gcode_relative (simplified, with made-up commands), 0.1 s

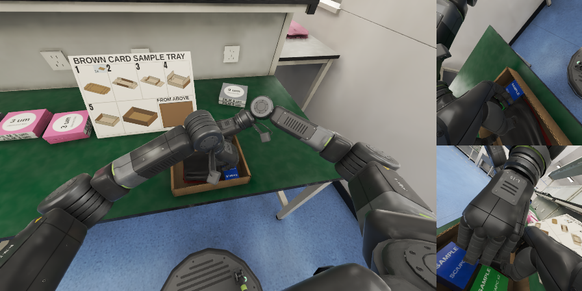R 492 -136 57, 3 29 -96, 7 95 29, 27, tips 15 26 124, 21 68 125, 4 68 125, -13 69 122, -28 70 109. L 416 -132 56, 22 24 -95, 7 96 26, 27, tips 15 -26 124, 21 -68 125, 4 -68 125, -13 -68 122, -27 -70 109. Base. Head -17 43. Camera 149 -27 535, 58 -22 -78, -29 -96 4

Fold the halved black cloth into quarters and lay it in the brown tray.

T1 G91 G1 X-0.2 Y-2.9 Z6.0 A-0.5 B0.2 C-0.1 S30.1
T1 M100 (thumb) -0.2 -1.9 0.0
T1 M100 (index) 0.0 2.0 0.0
T1 M100 (middle) 0.0 1.1 0.0
T1 M100 (ring) 0.0 2.0 0.0
T1 M100 (little) -0.1 2.0 0.0
T2 G91 G1 X-0.3 Y-1.2 Z6.0 A-0.4 B0.2 C0.0 S30.1
T2 M100 (thumb) -0.2 2.0 0.0
T2 M100 (index) 0.0 -2.0 0.0
T2 M100 (middle) 0.0 -1.1 0.0
T2 M100 (ring) 0.0 -2.0 0.0
T2 M100 (little) 0.0 -2.0 0.0
